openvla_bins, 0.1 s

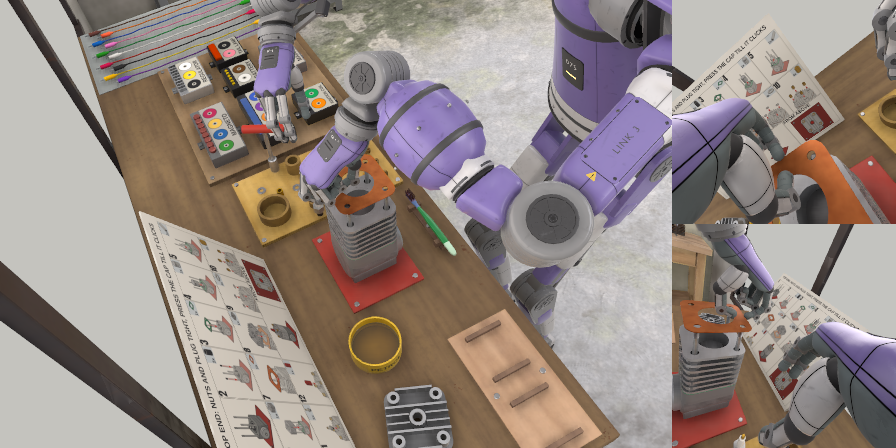R -70 -180 973, 29 76 58, -34 65 -68, 65, tips 15 7 124, 24 87 125, 6 86 126, -10 40 66. L -1 -44 880, 21 59 78, 88 -47 11, 7, tips 18 -31 107, 18 -61 107, 7 -45 65, -10 -42 57. Base. Camera 891, -11 -59 -80

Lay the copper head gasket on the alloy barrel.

128 128 128 128 128 128 171 128 128 128 128 128 128 128 128 128 128 128 128 128 129 129 126 128 128 8 128 128 128 128 128 128 128 128 128 128 128 128 128 128 128
